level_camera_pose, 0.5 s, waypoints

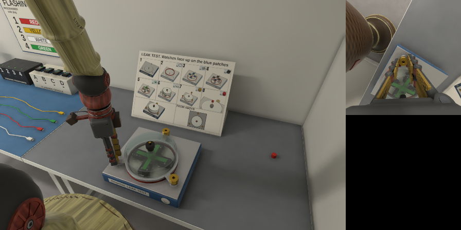R -206 520 459, 0 100 -1, -19 0 98, 25. Base. Camera 1393, -2 61 79, 100 3 0
R449630365500600499481500598025 B500500500

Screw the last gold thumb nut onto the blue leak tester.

R448630365500600500582500558000
